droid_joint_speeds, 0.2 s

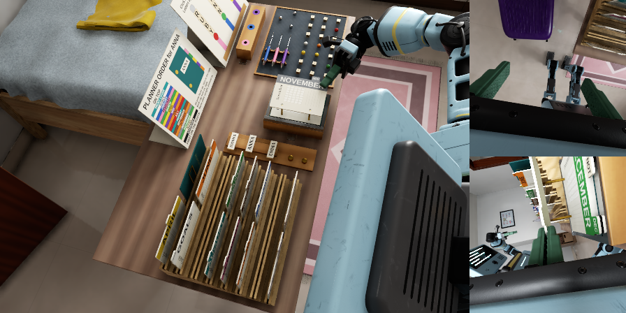R joints 68 94 -77 71 9 89 -38, 377 -541 120, 39 91 -13, 0 -14 -99, 2. L joints 8 136 58 112 139 -95 56, 370 224 389, 0 0 -100, 0 -100 0, 110. Torso joints 366. Base. Camera 356 151 1036, 20 -40 -89, -95 -29 -9

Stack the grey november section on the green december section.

[-0.03, -0.07, -0.02, -0.07, 0.01, 0.01, -0.06, 1.00, 0.00, 0.00, 0.00, 0.00, 0.00, 0.00, 0.00, 0.00, 0.000, 0.000, 0.000, 0.00]
